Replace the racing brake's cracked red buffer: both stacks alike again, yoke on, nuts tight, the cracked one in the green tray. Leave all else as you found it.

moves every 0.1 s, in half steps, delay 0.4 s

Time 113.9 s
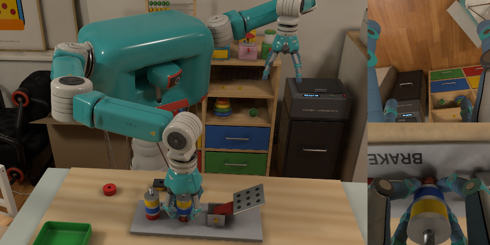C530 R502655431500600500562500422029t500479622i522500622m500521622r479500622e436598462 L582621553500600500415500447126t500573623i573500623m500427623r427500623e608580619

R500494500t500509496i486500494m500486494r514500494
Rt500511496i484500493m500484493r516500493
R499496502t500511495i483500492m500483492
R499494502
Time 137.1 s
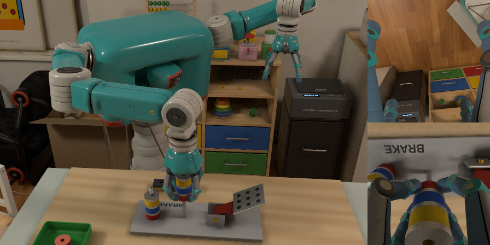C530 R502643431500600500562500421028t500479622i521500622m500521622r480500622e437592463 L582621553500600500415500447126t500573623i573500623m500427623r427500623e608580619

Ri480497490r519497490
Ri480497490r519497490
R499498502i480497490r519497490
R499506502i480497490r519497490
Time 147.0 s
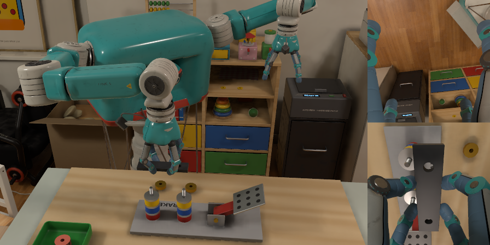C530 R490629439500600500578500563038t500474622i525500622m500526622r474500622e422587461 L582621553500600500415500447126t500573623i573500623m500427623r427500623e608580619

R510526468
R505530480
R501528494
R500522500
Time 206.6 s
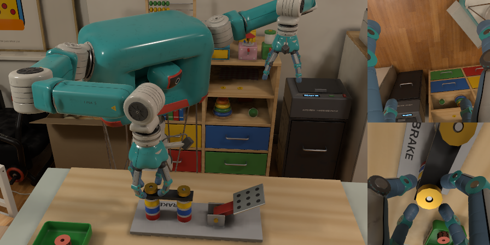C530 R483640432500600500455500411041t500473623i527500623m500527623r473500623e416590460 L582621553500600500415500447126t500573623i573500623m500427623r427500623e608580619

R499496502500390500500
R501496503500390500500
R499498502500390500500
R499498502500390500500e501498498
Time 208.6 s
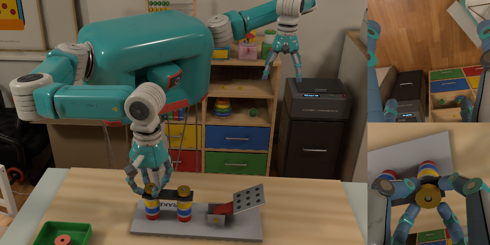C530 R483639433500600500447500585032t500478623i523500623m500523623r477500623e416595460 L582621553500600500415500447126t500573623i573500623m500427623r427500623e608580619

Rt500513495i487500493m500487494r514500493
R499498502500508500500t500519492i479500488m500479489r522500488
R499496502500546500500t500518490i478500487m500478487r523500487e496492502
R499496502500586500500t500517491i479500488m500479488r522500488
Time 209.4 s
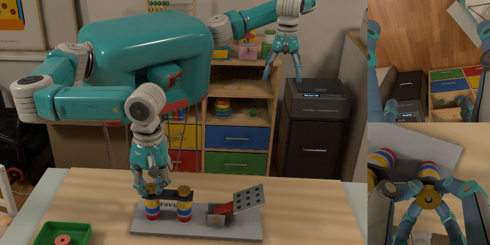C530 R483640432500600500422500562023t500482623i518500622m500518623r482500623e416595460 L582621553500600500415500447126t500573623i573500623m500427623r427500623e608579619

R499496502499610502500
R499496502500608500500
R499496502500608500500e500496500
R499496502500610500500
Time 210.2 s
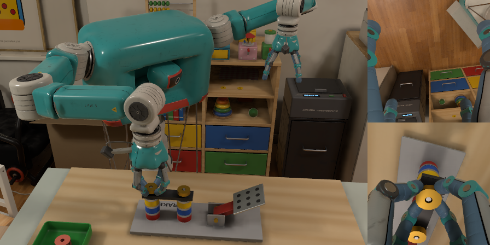C530 R483640432500600500568500574023t500482623i518500622m500518622r482500623e416594460 L582621553500600500415500447126t500573623i573500623m500427623r427500623e608580619

R499496502500610500500
R499496502500610500500
R499496502500610500500
R499496502500610500500e500492500
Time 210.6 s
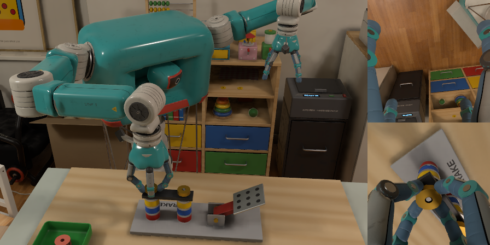C530 R483640432500600500600500499023t500482623i518500622m500518622r482500623e416593460 L582621553500600500415500447126t500573623i573500623m500427623r427500623e608580619

R499496502499610502500
R499496502497610501500
R497496501498610499500e496492502
R497496501500610500500
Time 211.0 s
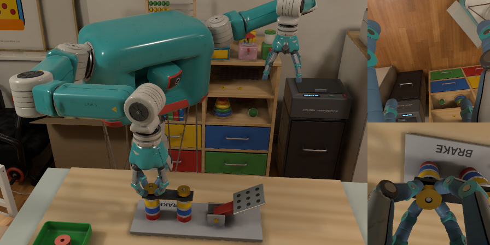C530 R483640432500600500567500426023t500482623i518500622m500518622r482500623e416593460 L582621553500600500415500447126t500573623i573500623m500427623r427500623e608580619

R497496501500610500500
R499496502500610500500
R498496503498608499500
R498496503500608500500t500513494i484499492m500484492r516499492e502488501
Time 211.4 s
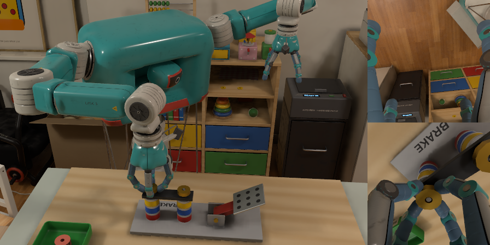C530 R483640432500600500490500401023t500482623i518500622m500518622r482500623e416591460 L582621553500600500415500447126t500573623i573500623m500427623r427500623e608580619

R499496502500610500500t500504498i494500498m500494498r506500498
R499496502499604502500t500499500i501500500m500501500r499500500
R498496503500564500500t500498500i502500500m500502500r498500500
R499496502500522500500t500497500i503500500m500503500r497500500
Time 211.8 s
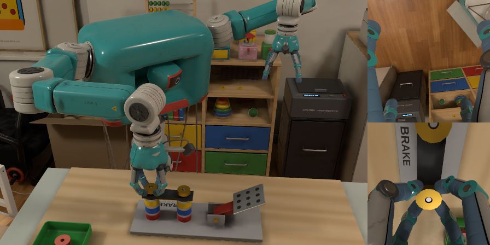C530 R483640432500600500420500440023t500482623i518500622m500518622r482500622e416590460 L582621553500600500415500447126t500573623i573500623m500427623r427500623e608580619

Rt500496500i503500500m500504500r496500500
Rt500493500i506500500m500506500r494500500
R499498502r495500500
hold
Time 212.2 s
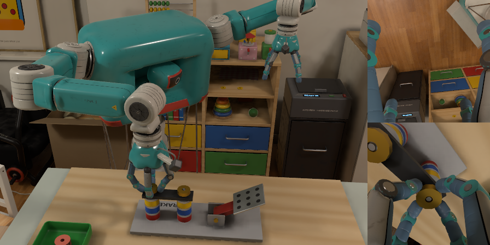C530 R483640433500600500400500505027t500480624i520500623m500520623r480500623e416589461 L582621553500600500415500447126t500573623i573500623m500427623r427500623e608580619

Rr498500500
R499496502500468500500m500501500
R499496502500422500500
R499498502500396500500e497502501
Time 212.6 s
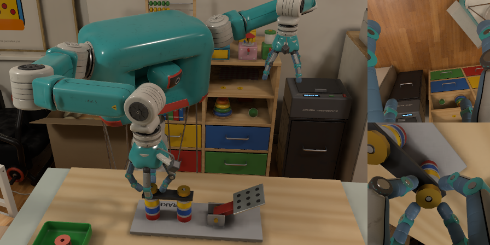C530 R483640432500600500400500506038t500474624i525500623m500525623r475500623e416589461 L582621553500600500415500447126t500573623i573500623m500427623r427500623e608580619

R499498502500392500500
R499496502500390500500
R499496502501390498500
R499498502501390498500
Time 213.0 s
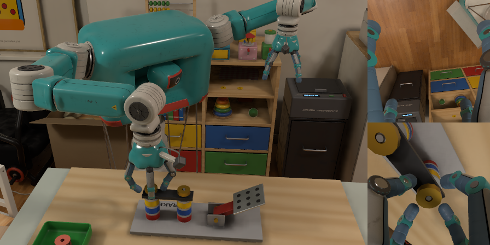C530 R483640432500600500402500479041t500472624i527500623m500527623r473500623e416589461 L582621553500600500415500447126t500573623i573500623m500427623r427500623e608580619

R500496500500392500500e500504500
R499498502500390500500
R499498502500390500500
R499498502500390500500e501504498
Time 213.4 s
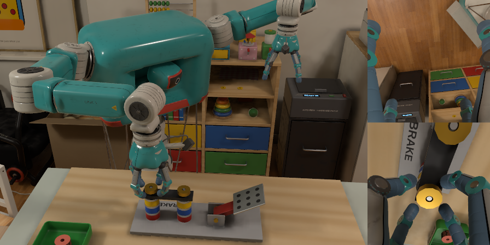C530 R483640433500600500450500413041t500472624i527500623m500527623r473500623e416591460 L582621553500600500415500447126t500573623i573500623m500427623r427500623e608580619

R500496500500392500500
R499496502500392500500
R499498502500392500500e501498498
R499498502500390500500
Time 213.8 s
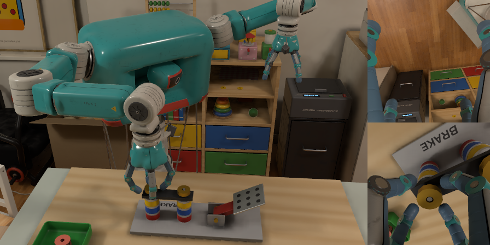C530 R483640433500600500531500405041t500472624i527500623m500527623r473500623e416592460 L582621553500600500415500447126t500573623i573500623m500427623r427500623e608580619

R499496502500390500500
R499496502500390500500
R499496502500392500500
R499498502500392500500
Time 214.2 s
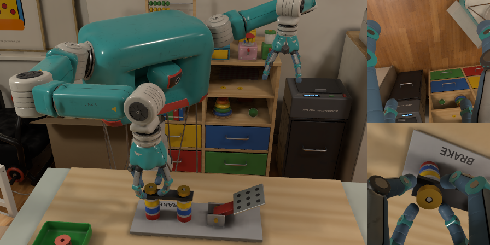C530 R483640432500600500591500458041t500472624i527500623m500527623r473500623e416592460 L582621553500600500415500447126t500573623i573500623m500427623r427500623e608580619

R499498502500390500500e500498500
R499496502500390500500
R499494502500392500500
R499498502500390500500
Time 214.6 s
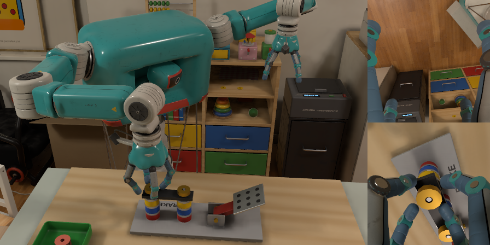C530 R483640432500600500592500539041t500472624i527500623m500527623r473500623e416594460 L582621553500600500415500447126t500573623i573500623m500427623r427500623e608580619

R500498500500390500500t500503499i499500500m500499500r501500500
R500498500500390500500t500506499i495500500m500496500r505500500e503500499
R499498502500390500500t500506500
R499496502500392500500t500505500i495500500m500496500r505500500
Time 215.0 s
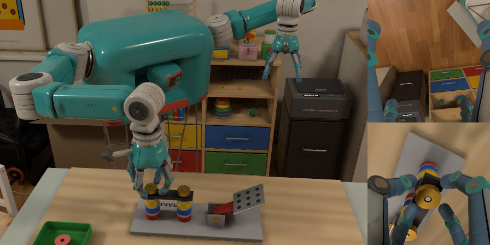C530 R483640433500600500534500594041t500472624i527500623m500527623r473500623e416594460 L582621553500600500415500447126t500573623i573500623m500427623r427500623e608580619

R499496502500394500500t500504500i495500500m500496500r505500500
R499498502500424500500t500505500i495500500m500496500r505500500
R499496502500466500500t500501500i495500500m500496500r505500500
Rt500500499i500500499m500495500r500500499
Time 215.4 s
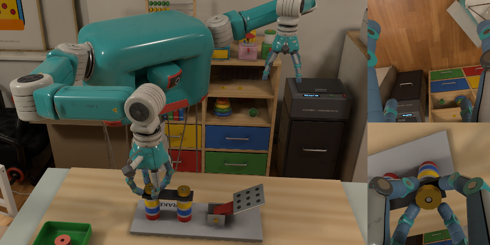C530 R483640432500600500453500588034t500477623i524500623m500524623r476500623e416595460 L582621553500600500415500447126t500573623i573500623m500427623r427500623e608580619

Rt500506498i493500497m500494498r507500497
R499498502500502500500t500513495i485500493m500487494r515500493
R499498502500534500500t500518491i477500488m500480488r523500488e496490502
R499496502500578500500i477500488m500479488r523500488 Le500500500
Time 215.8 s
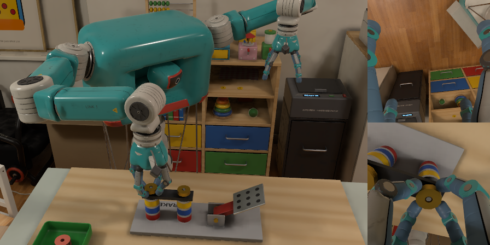C530 R483640432500600500414500550028t500480624i520500624m500521623r479500624e416596460 L582621553500600500415500447126t500573623i573500623m500427623r427500623e608580619

R499496502498604499500
R499496502500610500500
R499496502500610500500e496490502
R499496502500610500500
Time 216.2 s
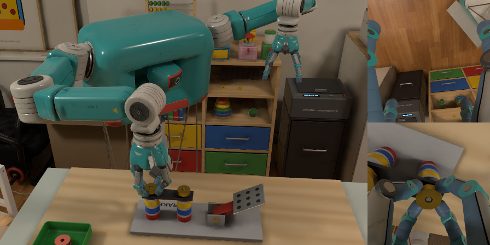C530 R483640432500600500419500559024t500481623i519500623m500519623r481500623e416595460 L582621553500600500415500447126t500573623i573500623m500427623r427500623e608579619

R499496502500610500500
R499496502500610500500
R499496502500610500500
R499496502500610500500e500492500
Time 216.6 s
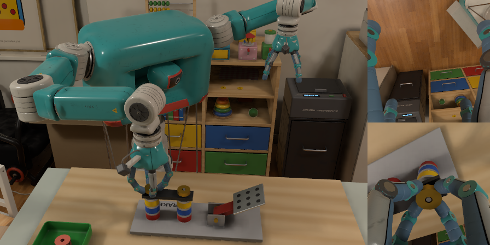C530 R483640432500600500486500599023t500482623i518500623m500518622r482500623e416595460 L582621553500600500415500447126t500573623i573500623m500427623r427500623e608580619

R499496502499608502500
R499496502499608502500
R499496502498610499500
R499496502498610499500
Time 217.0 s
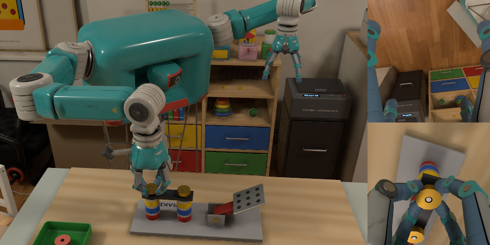C530 R483640432500600500564500577023t500482623i518500623m500518622r482500623e416595460 L582621553500600500415500447126t500573623i573500623m500427623r427500623e608579619

R499496502500610500500e500492500
R499496502500610500500
R499496502500610500500
R499496502500610500500
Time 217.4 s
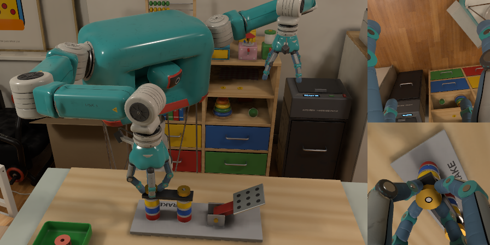C530 R483640432500600500600500505023t500482623i518500623m500518622r482500623e416593460 L582621553500600500415500447126t500573623i573500623m500427623r427500623e608580619

R499496502500610500500e500494500
R499496502498608499500
R499496502498608499500
R499496502500610500500e499492502 Le499500502
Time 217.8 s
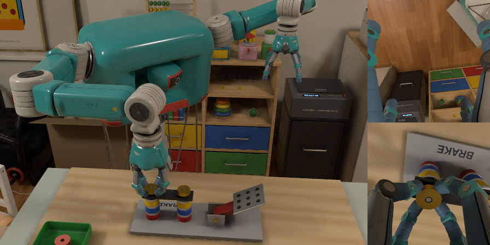C530 R483640432500600500571500429023t500482623i518500623m500518622r482500623e416592460 L582621553500600500415500447126t500573623i573500623m500427623r427500623e608580619

R499496502500610500500i478499488r521499488
R499496502500610500500i478499488r522499488
R499496502500610500500i478499488r522499488
R499496502500610500500t500514493i480499489m500482490r520499490e499492502
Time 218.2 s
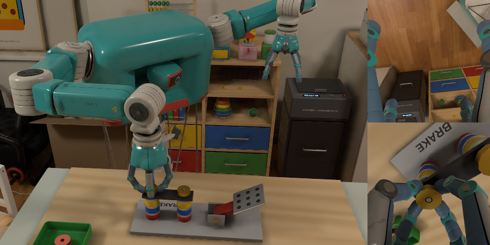C530 R483640432500600500496500400023t500482623i518500623m500518622r482500623e416592460 L582621553500600500415500447126t500573623i573500623m500427623r427500623e608580619

R499496502500610500500t500507497i491499496m500491496r509499496
R499496502499608502500t500499500i501500500m500501500r499500500
R499496502499576502500t500498500i502500500m500501500r498500500
R499496502498532499500t500497500i502500500m500502500r497500500
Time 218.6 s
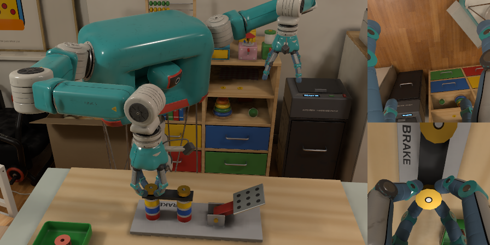C530 R483640432500600500423500436023t500482623i518500623m500518622r482500623e416591460 L582621553500600500415500447126t500573623i573500623m500427623r427500623e608579619

Rt500497500i503500500m500503500r497500500
R499498502500500500500t500494500i506500500m500506500r494500500
R499498502
hold
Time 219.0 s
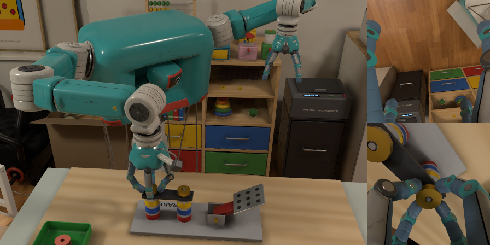C530 R483640432500600500400500504028t500480623i520500623m500520623r480500623e416589461 L582621553500600500415500447126t500573623i573500623m500427623r427500623e608579619

R497496501500492500500
R499496502500456500500
R499498502500418500500e503500499
R499498502500400500500
